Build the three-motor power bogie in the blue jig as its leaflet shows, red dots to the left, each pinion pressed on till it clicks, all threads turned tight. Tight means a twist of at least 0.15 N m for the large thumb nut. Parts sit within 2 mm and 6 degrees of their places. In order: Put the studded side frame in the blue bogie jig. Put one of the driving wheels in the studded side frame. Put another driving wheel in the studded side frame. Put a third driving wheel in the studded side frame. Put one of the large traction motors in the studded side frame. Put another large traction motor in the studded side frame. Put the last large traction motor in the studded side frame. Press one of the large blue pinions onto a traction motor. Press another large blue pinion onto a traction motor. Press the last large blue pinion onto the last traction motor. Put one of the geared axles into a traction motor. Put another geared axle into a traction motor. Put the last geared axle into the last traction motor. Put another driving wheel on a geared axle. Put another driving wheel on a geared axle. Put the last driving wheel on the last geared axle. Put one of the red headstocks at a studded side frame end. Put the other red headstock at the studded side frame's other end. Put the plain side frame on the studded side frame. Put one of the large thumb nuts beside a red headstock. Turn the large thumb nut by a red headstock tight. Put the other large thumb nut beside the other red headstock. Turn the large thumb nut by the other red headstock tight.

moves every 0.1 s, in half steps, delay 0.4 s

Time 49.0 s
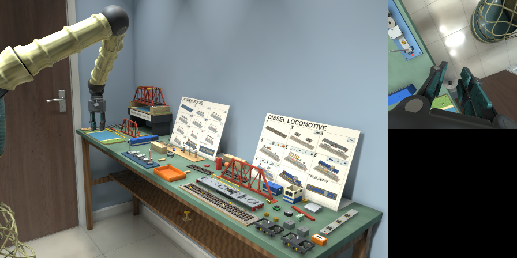C512 R377592663500600500403500522032e420460577

R549500496500586500500
R550500494498584499500
R551500495499582497500
R551500495501578498500
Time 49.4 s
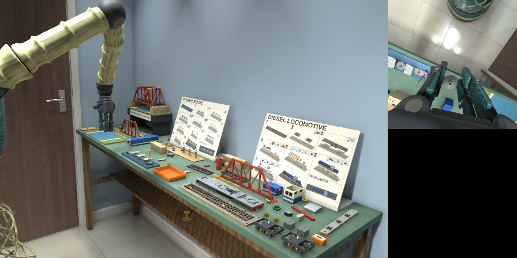C512 R390592662500600500446500584032e418454575

R551500495500576500500
R551500495500572500500
R550502494498570499500e481484510
R547506495498566499500e480488514
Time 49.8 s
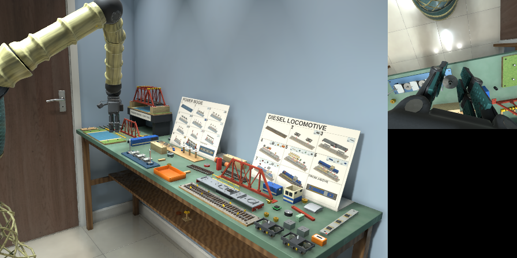C512 R400592661500600500498500600032e414450575

R545514498501560498500
R539536497501540498500
R529558498500518500500
R514574499
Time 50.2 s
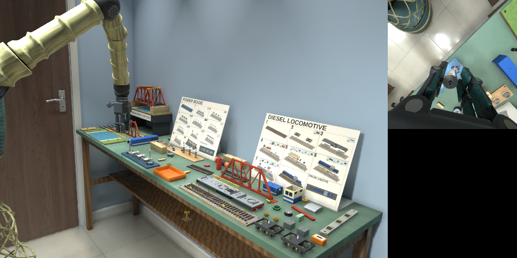C512 R412593659500600500556500583032e411448576

R504578500
R498562499
R498544499
R498522499
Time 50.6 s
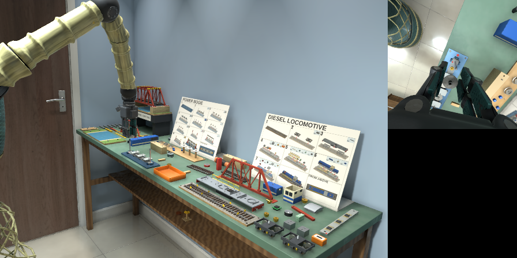C512 R419602659500600500571500571032e413454581

hold
hold
hold
hold
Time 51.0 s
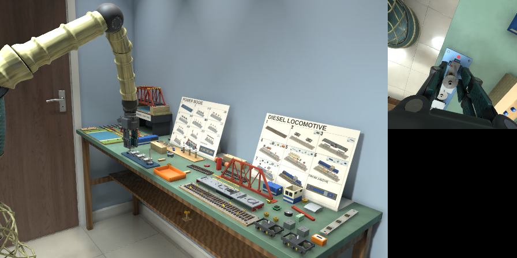C512 R419615659500600500571500571032e414461586

hold
hold
hold
R499498502
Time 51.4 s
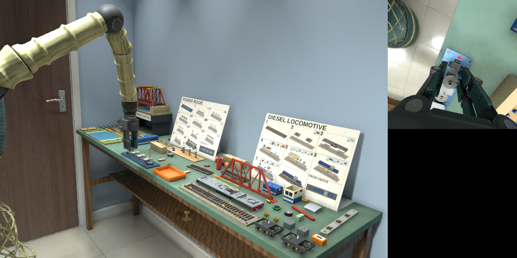C512 R418615659500600500570500571032e414460586

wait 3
R499500502500502500500
R499502502
R499506502
R499508502
R500510500
R500510500
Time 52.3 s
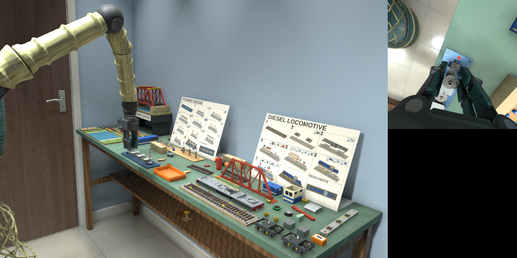C512 R418615659500600500571500570032e414461587

R500512500
R500510500
R499510502
R499506502
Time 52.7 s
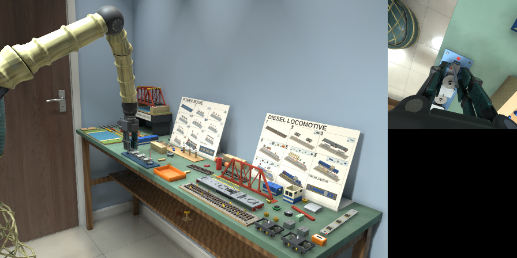C512 R418617659500600500571500570032e414462588

R498504499
hold
hold
hold
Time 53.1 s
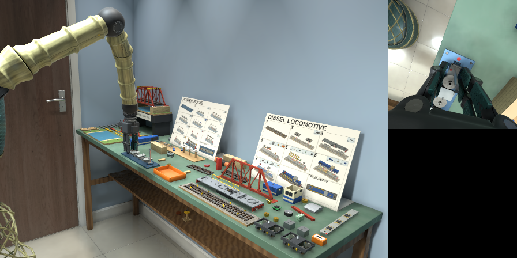C512 R418619659500600500571500570032e414464589

R500500500500500500510
hold
hold
hold
R499490502
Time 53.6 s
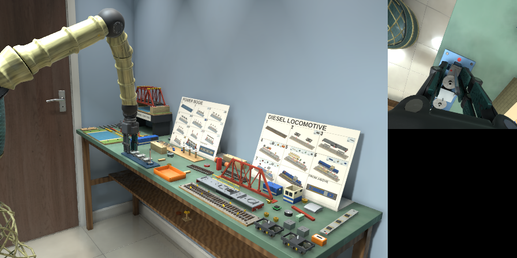C512 R418620659500600500571500570032e414464589

R499476502
R498448499
R498418499
R507402500500500500522
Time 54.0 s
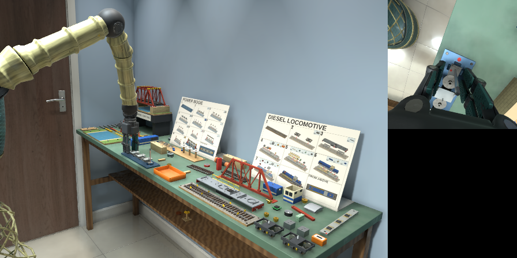C512 R418620659500600500571500570042e414463589

R523408500500502500500
R551432499500506500500
R585462500499514502500
R608484500499520502500e530522476
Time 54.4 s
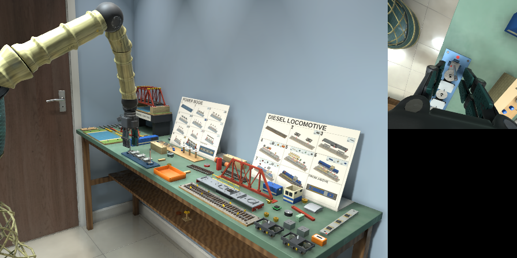C512 R419603659500600500571499570043e413454581

R618498499500522500500e531532486
R620500500498524499500
R621500498498526499500
R614504498501522498500
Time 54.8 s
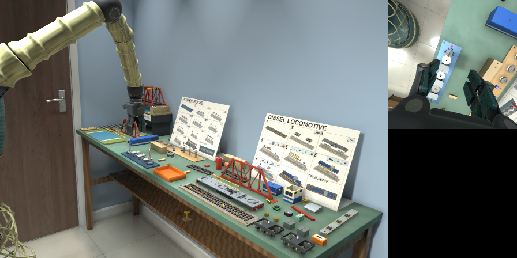C512 R436593659500600500577500563064e418453572

R599514497501518498500
R573532498501512498500
R538558501
R515566502
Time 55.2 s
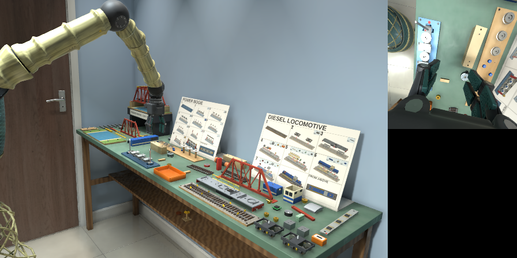C512 R459593659499600500587501550064e425463570

R503554502
R500532500
hold
R496502500
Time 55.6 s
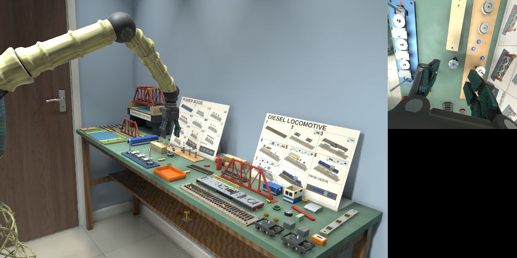C512 R473602659499600500590501544064e430473572

hold
hold
hold
R497516501500502500478
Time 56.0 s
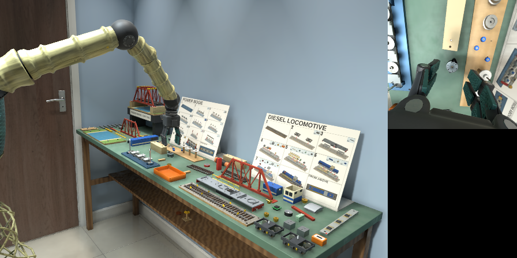C512 R473608659500600500590500544064e430476573

R496534502
R496554502
R499562502
R498552499
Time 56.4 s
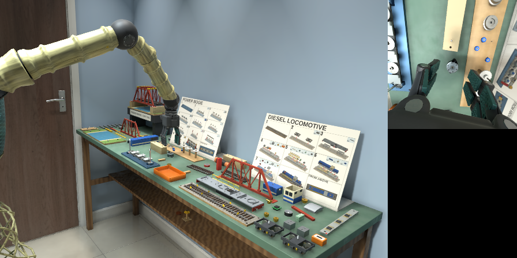C512 R473610659500600500590500543058e430477574

R500530500
R500512500
hold
hold
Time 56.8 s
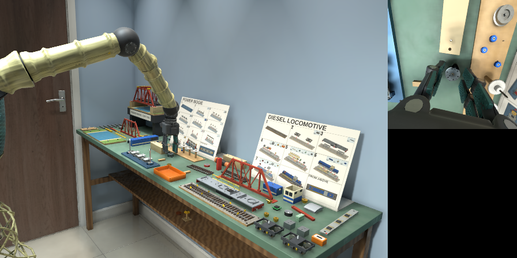C512 R472622659500600500590500543042e432484577

R500500500498500499484
hold
R497500501
hold
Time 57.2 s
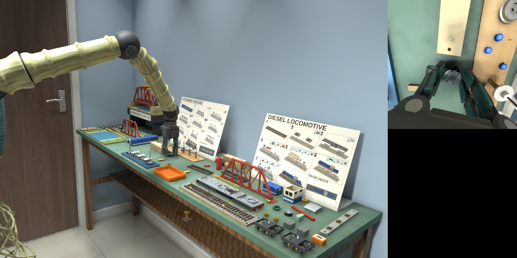C512 R472623659500600500590500543042e432486577

hold
hold
R500482500500500500490
R500460500e492470493
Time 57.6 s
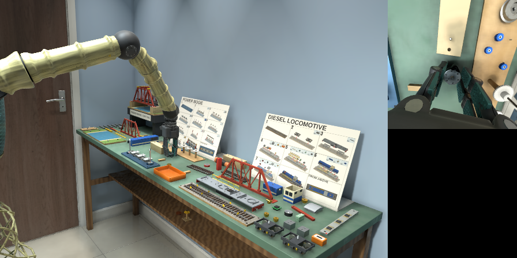C512 R472624659500600500590500543033e432486578

R499424502e488448484
R496394500e487434474
R491386492e486426464
R481396480e484426459
R460428457499494502500e486426448
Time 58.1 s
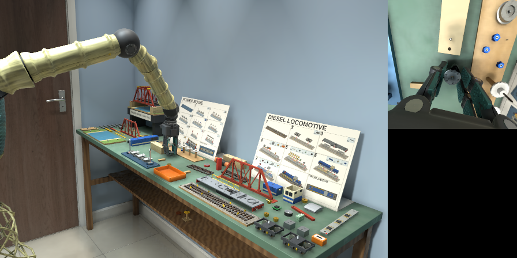C512 R473618659500600500590500543033e430479576

R440460431499486502500e487430437
R427484414500480500500
R419496408499478502500
R421506409499480502500
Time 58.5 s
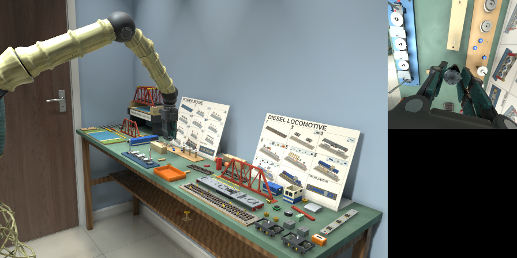C512 R468594654501600500589500545033e427463567

R428514420499484502500
R451532444499490502500
R474552469
R490564490
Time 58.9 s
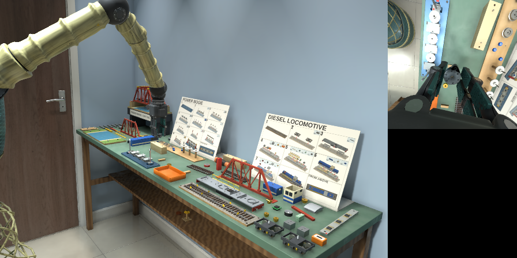C512 R454592637501600501583499556033e425450552

R497564498
R498552499
R498538499
R500520500
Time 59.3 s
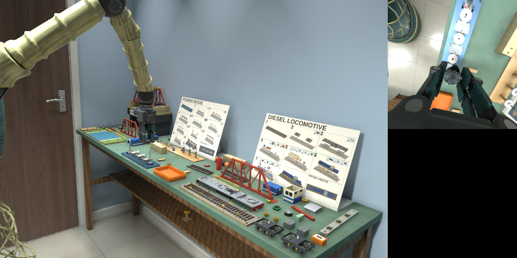C512 R445600627500600500579500561033e425451552

hold
R499498502
hold
hold
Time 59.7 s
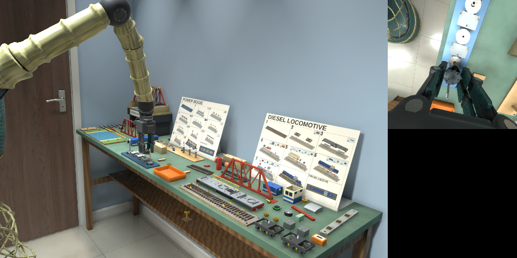C512 R445611626500600500579500561033e427456557

R500500500
hold
hold
hold
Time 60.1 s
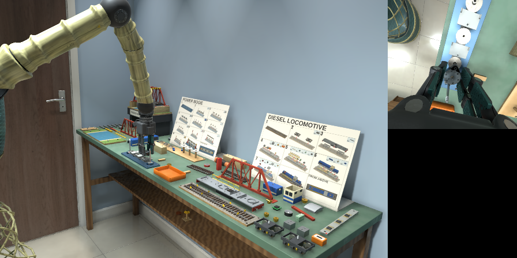C512 R445611626500600500579500561033e427456557

R501500498498498499500
R503502499498496499500
R501506498
R500508500
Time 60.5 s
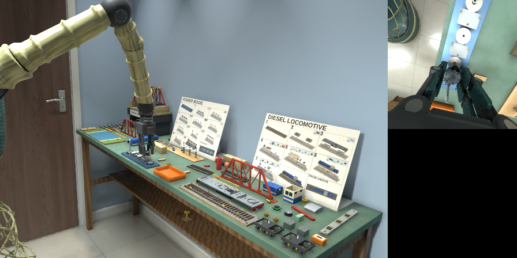C512 R445612626500600500579500561033e427456557

R500508500
R499506502
R498504499
R498504499
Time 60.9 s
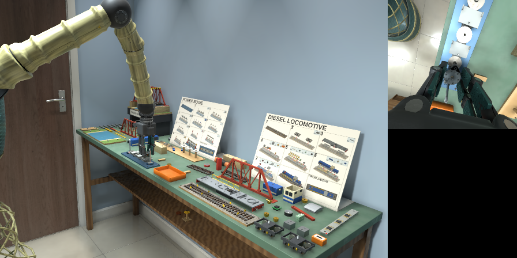C512 R445613626500600500578500563033e427457558

R498506499
R500500500
hold
hold
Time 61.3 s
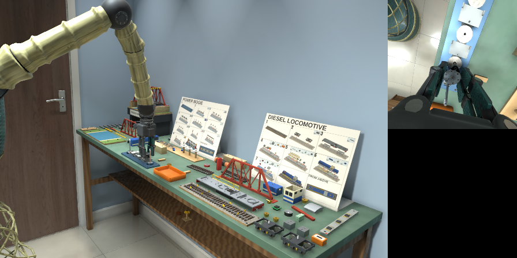C512 R445614626501600500578500563033e428458558

R497500501
hold
hold
hold
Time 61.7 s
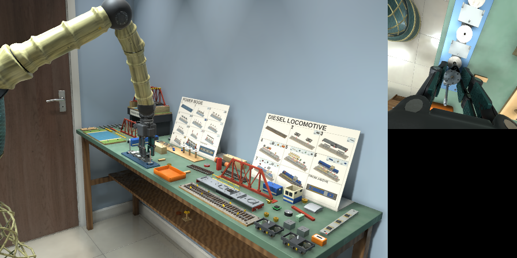C512 R445614626500600500578500562033e428458558

R500500500
R499500502
hold
R497500501
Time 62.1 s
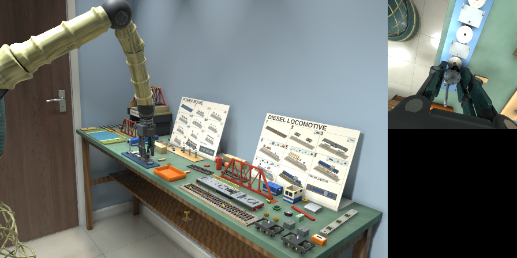C512 R445614626500600500578500562033e428458558

R497500498
hold
R501498498
hold
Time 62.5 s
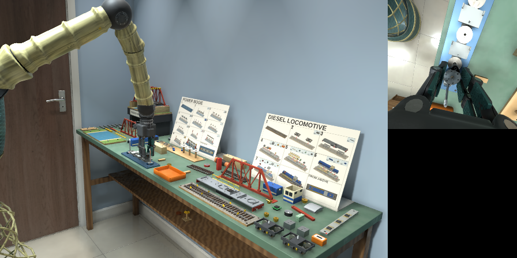C512 R445614626500600499578500562033e428458559

R502500501
hold
R501500503
hold
